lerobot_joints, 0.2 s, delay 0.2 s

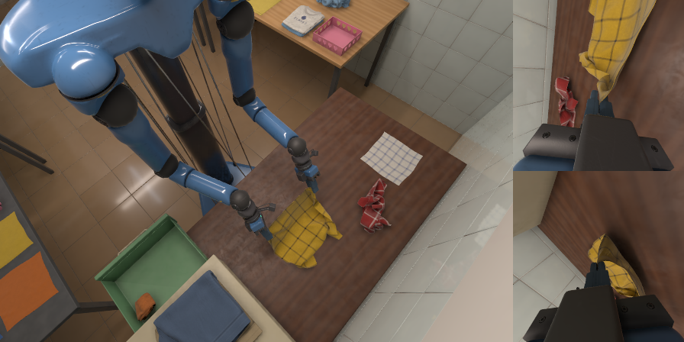R joints -20 -8 97 -15 -54 139, 504 -111 139, 62 0 -78, -72 40 -57, 2. L joints -3 -10 99 7 -50 -88, 504 174 138, 61 -12 -78, -79 -7 -61, 6. Torso joints 836. Base. Camera 686 -232 1232, -35 24 -90, 70 71 -8
{"right_j1.pos": -20.2, "right_j2.pos": -7.8, "right_j3.pos": 97.0, "right_j4.pos": -15.5, "right_j5.pos": -53.7, "right_j6.pos": 138.7, "right_grip.pos": 2, "left_j1.pos": -2.8, "left_j2.pos": -10.4, "left_j3.pos": 99.0, "left_j4.pos": 6.9, "left_j5.pos": -50.3, "left_j6.pos": -88.3, "left_grip.pos": 6, "t1.pos": 836.2, "forward.pos": 0.0, "left.pos": 0.0, "turn_left.pos": 0.0}

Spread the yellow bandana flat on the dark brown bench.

{"right_j1.pos": -23.2, "right_j2.pos": -12.2, "right_j3.pos": 92.8, "right_j4.pos": -19.7, "right_j5.pos": -46.6, "right_j6.pos": 139.2, "right_grip.pos": 5, "left_j1.pos": -3.1, "left_j2.pos": -15.2, "left_j3.pos": 94.8, "left_j4.pos": 7.7, "left_j5.pos": -41.3, "left_j6.pos": -89.4, "left_grip.pos": 4, "t1.pos": 836.2, "forward.pos": 0.0, "left.pos": 0.1, "turn_left.pos": 0.0}
